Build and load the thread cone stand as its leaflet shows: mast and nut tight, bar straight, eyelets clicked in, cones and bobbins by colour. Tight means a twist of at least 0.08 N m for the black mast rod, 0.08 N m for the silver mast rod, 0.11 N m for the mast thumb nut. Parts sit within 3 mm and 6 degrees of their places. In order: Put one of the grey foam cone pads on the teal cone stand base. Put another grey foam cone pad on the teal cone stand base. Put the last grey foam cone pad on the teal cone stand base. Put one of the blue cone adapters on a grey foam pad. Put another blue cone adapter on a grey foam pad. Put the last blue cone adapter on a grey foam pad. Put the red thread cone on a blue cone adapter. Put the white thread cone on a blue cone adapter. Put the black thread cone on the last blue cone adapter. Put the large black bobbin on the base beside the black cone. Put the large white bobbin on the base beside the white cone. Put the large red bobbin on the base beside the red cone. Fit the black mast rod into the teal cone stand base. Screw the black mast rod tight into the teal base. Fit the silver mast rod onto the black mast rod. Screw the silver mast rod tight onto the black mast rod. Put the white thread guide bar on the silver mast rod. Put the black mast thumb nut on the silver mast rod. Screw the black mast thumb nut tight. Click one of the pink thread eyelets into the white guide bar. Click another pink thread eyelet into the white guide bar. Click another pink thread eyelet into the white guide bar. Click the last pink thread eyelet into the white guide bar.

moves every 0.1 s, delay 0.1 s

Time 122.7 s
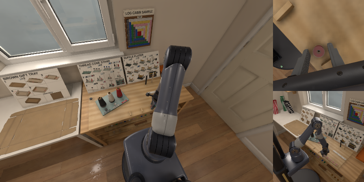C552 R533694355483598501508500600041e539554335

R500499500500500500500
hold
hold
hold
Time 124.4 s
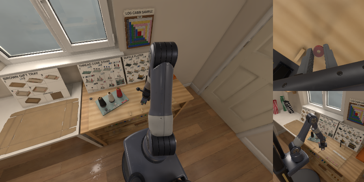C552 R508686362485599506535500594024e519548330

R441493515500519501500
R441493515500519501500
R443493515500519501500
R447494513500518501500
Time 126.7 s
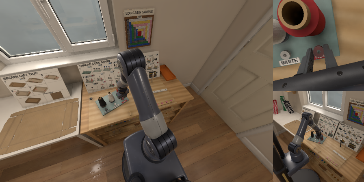C552 R464686374489599513576500565024e492554328

R500504500
R501504499
R501504499
R501505499
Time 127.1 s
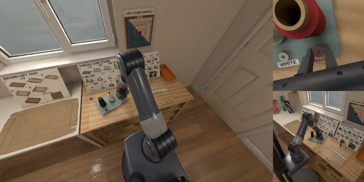C552 R464688374489599513576500565024e491556330

R501505500
R501504499
R501504499
R500503499
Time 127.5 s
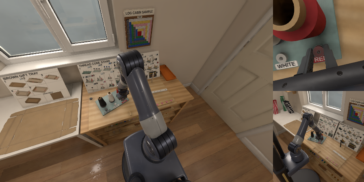C552 R464690374489599513576500565024e491557331

R500501500
hold
hold
R501499500500500500514
hold
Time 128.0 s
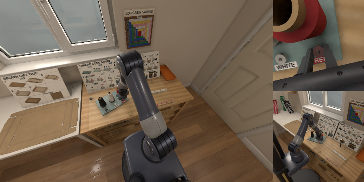C552 R464691374489599513576500565025e490558331

hold
hold
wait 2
R503489501500498500500
R508478505500495500500
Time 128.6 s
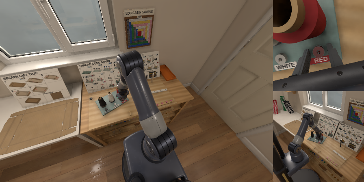C552 R464691374489599513576500565038e490558331

R520473517500487499500
R532472528499479498497
R539471534498475497500
R540470535498474496500
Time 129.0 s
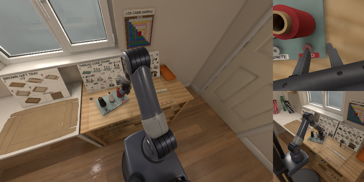C552 R474679383488599509559500581035e502552331

R540471535499474496500
R540471535499474496500
R540472534499474496500
R540471535500474496500
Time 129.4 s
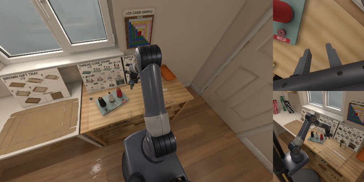C552 R489668397490599503528500596035e509553333

R540470536501474497500
R540470536501474496497
R540472535501474496500
R539474535501474496500
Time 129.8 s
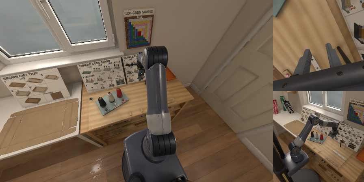C552 R509654414495600500483499599032e519558339

R538488533501476496500
R531505528501479497500
R519517517501487498500
R508521507501495499500
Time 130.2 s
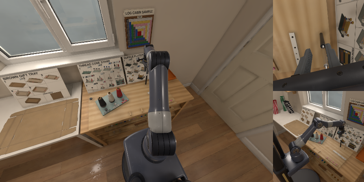C552 R523651428500600500451500587032e524568347

R502513501501499500500
R500504499
hold
hold
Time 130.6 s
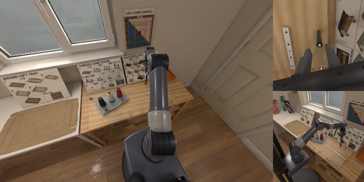C551 R525652431500600500448500586032e526565351

hold
hold
R499499499
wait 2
R500499499
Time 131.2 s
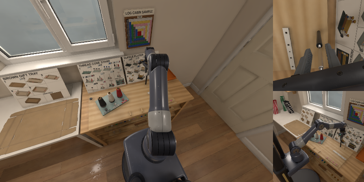C551 R525652431500600500448500586032e526565351

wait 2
R500508500
R501518502
R501525501
R500526500
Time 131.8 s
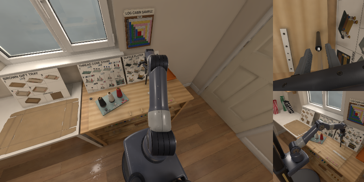C552 R524663430500600500449500586032e524573350

R500521499
R500514499
R500506499
R500502499
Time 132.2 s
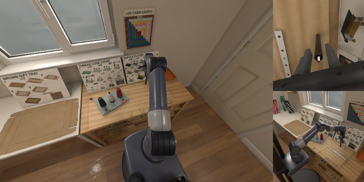C551 R525666432500600500448500586032e526571354

hold
hold
R501499500500500500475
hold
R500499499
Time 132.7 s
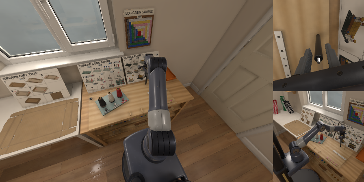C551 R525666432500600500448500586028e526572354

hold
hold
R500499499500500500500
hold
hold
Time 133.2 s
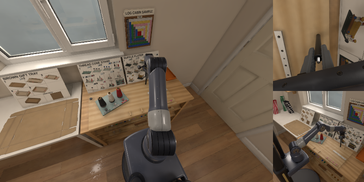C551 R525666432500600500448500586015e526572354

R498488498500499500500
R492477496500497500500
R474474488500491500500
R458478480500484501500
R448478476500480500500
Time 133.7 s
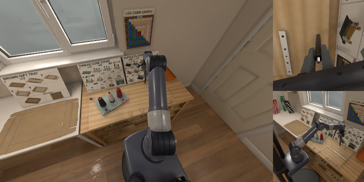C551 R520659430500600500443500582015e523566351

R447479475499480500500
R447479475499480500500
R448479475499480500500
R448479475500480500500
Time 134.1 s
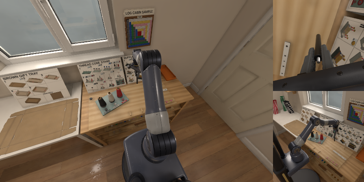C552 R493653416501600500419501559015e508559339

R447479475500479501500
R447479476500479501500
R447479475499480500500
R448479475499480500500
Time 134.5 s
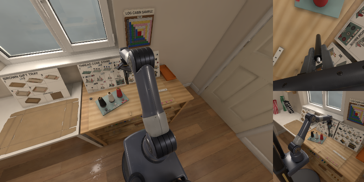C552 R473645407500600500406500535015e501555333

R447479475500480500500
R448480475500480501500
R448482475500480501500
R450492477499480500500
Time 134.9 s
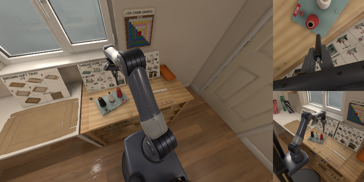C552 R447636395501600499400501501015e489554325

R453504478499482500500
R465523483500486500500
R478536489500491501500
R489544495500496501500
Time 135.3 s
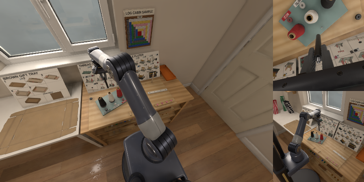C552 R429641387501600499403501477015e479560325

R497543498
R501536499
R501526500
R501513500
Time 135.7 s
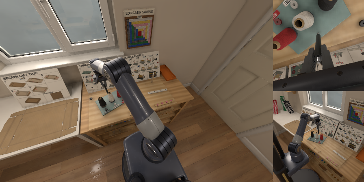C551 R428653388501600499404501474015e478560330

R502503499500499500500
hold
hold
hold
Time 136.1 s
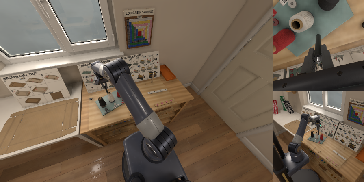C552 R427661386501600499403501474015e476566328

hold
R502498500
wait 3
R501500499
R502502499
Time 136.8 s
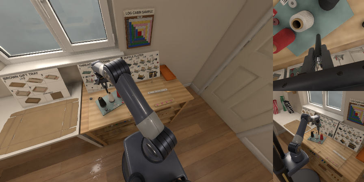C552 R427661386501600499403501474015e476566328

R502503499
R501503499
R501504499501500501500
R501504499
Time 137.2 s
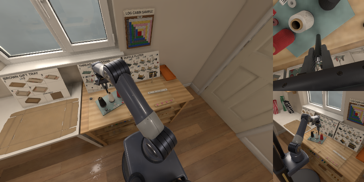C552 R427663386501600499403500474015e476566329

R501503499
R501503499
R501504499
R502503499
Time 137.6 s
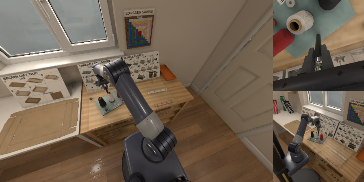C552 R427665386500600500403500474015e476567329

R502502499
R501500499
hold
hold
R501500499500522500500
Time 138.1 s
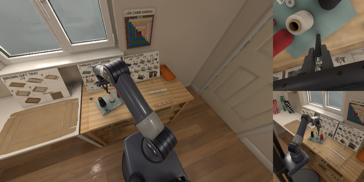C552 R427666386500600500403500474015e475567329

R501500499500544500500
R501500499500551500500
R501500499500550500500
R501500499500538500500
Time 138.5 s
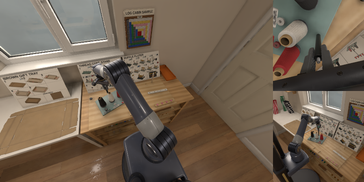C552 R427666386501600500409501542015e475567329

R501500499500525501500
R501500499500519501500
R501500499500517500500
R501500499500517500500
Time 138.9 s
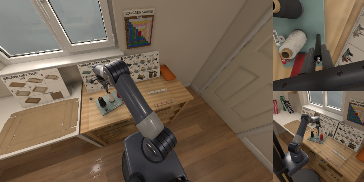C552 R427666386501600500426501567015e475567329

R501500499500517501500
R501500499500517501500
R501500499500517501500
R501500499500517501500
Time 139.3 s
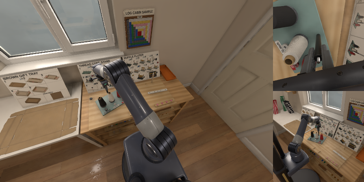C552 R427666386501600500448501585015e475567329

R501500499500518501500
R501500499500518501500
R501500499500519501500
R501500499500531501500
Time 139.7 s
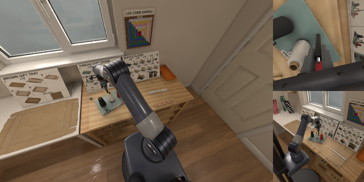C552 R427666386501600500473501596015e475567329

R501500499500545501500
R501500499500551501500
R501500499500550501500
R501500499500537501500
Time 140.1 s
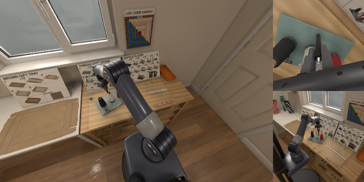C552 R427666386501600499534500594015e475567329

R501500499500525501500
R501500499501519501500
R501500499501517501500
R501500499500517501500
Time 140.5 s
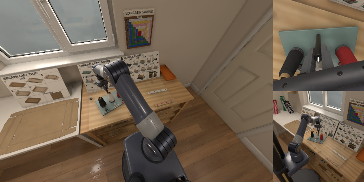C552 R427666386501600499569500572015e475567329

R501500499500520500500
R501500499500532500500
R501500499500545501500
R501500499500550501500
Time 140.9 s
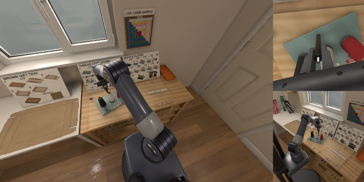C552 R427666386501600499591500541015e475567329

R501500499500551500500
R501500499500552500500
R501500499501550501500
R501500499501537500500
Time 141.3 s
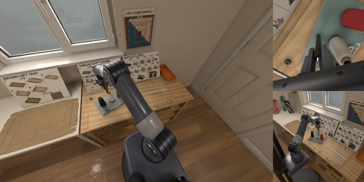C552 R427666386501600499594499466015e475567329

R501500499500524500500
R501500499500518500500
R501500499500518500500
R501500499500517500500
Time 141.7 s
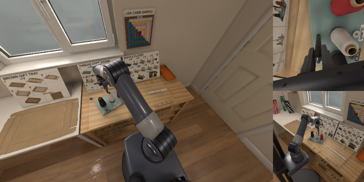C552 R427666386501600499574499433015e475567329

R501500499500519500500
R501500499500531500500
R501500499500542501500
R501500499500536501500
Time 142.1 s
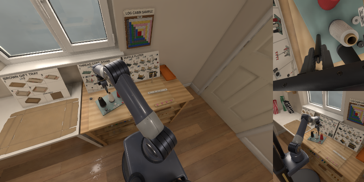C552 R427666386500600499533499406015e475567329

R501500499500524500500
R501500499500518500500
R501500499500517500500
R501500499500517500500
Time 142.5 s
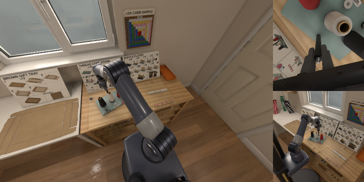C552 R427666386501600499505499400015e475567329

R501500499500519500500
R501500499500531501500
R501499499500541501500
R501499499500529500500
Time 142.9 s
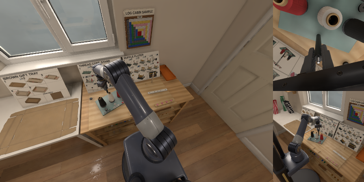C552 R427666386501600499458500409015e475567329

R501499499500510500500
hold
hold
R501500499500500500510
R501500499500500500509
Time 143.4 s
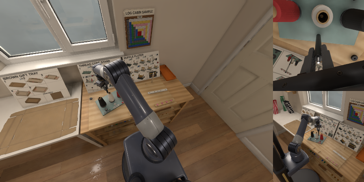C551 R428662388501600499451500413015e477563331

hold
hold
R501498499500488500500
R502498499500467500500
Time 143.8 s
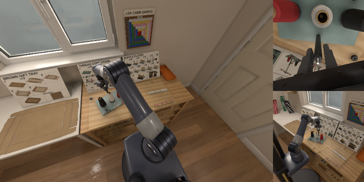C552 R427666386501600499452500412024e475567329

R502499499501453500500
R501499500500448500500
R501499500500447500500
R501499500500448500500
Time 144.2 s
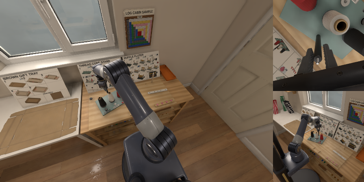C552 R427666386501600499520499402024e475567329

R501499499500447500500
R501499499500447500500
R502499499500447500500
R501499499500447500500
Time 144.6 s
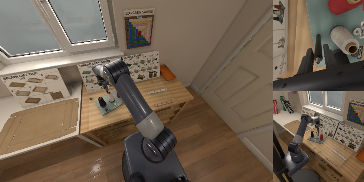C552 R427666386501600500584499446024e475567329

R501499500500448500500
R501499500500448500500
R501499499500447500500
R501499499500448500500
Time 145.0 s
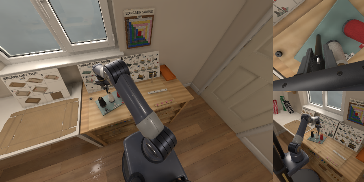C552 R427666386500600500597500522024e475567329

R501498499500448500500
R502498500500448500500
R501499500500447500500
R501499499500447500500
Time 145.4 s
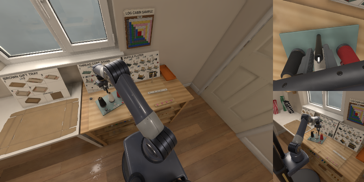C552 R427666386500600499561500579024e475567329

R501499499500447500500
R501499499501448500500
R502499499501448500500
R501499499500447500500
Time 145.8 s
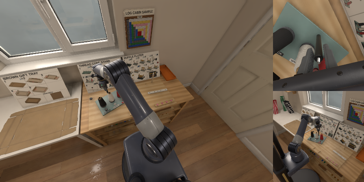C552 R427666386500600500476500597024e475567329

R501499500500447500500
R501499500501448500500
R502499499501448500500
R501499499500447500500
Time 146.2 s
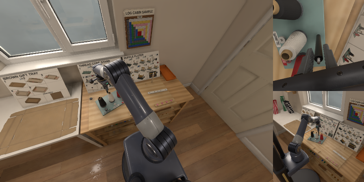C551 R428662388500600500418500558024e477563331

R501499499500447500500
R501499500500447500500
R501499500500459500500
R501499499500480500500
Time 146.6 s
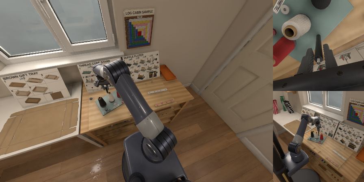C552 R427666386500600499401500483024e475567329

hold
hold
R501499500501501500483
hold
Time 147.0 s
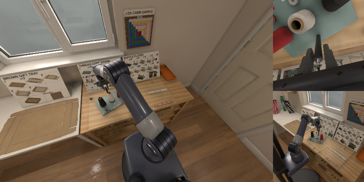C552 R427666386500600499406500466024e475567329

R501498499500500500500
hold
hold
hold
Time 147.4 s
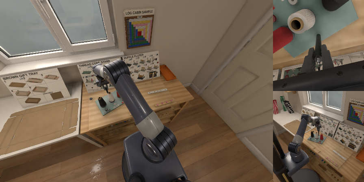C551 R428662388501600500406501465015e477563331

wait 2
R501499499500522500500
R501499499500544501500
R501499499500552501500
R501499499500553501500
